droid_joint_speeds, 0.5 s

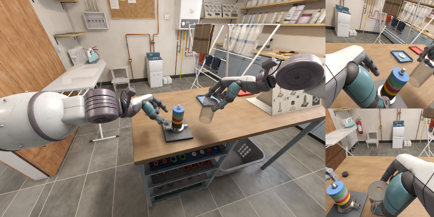R joints 109 80 -66 126 -90 50 -126, 641 -240 1015, -4 58 -82, 100 7 0, 33, tips 21 23 153, 22 97 155, 8 56 78. L joints 113 55 -82 133 49 -43 105, 622 -34 971, -7 -76 -65, -100 8 0, 40, tips 22 -17 153, 21 -99 154, 9 -55 92. Torso joints 325. Base. Camera 253 -5 1289, 80 -4 -60, -5 -100 0

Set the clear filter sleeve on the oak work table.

[-0.15, 0.03, -0.05, -0.01, -0.08, -0.16, -0.06, 0.85, 0.000, 0.000, 0.000, 0.000, 0.000, 0.000, 0.000, 0.000, 0.000, 0.00, 0.00, 0.00, 0.00, 0.00, 0.00, 0.00, 0.66, 0.000, 0.000, 0.000, 0.000, 0.000, 0.000, 0.000, 0.000, 0.000, 0.000, 0.000, 0.000, 0.000]
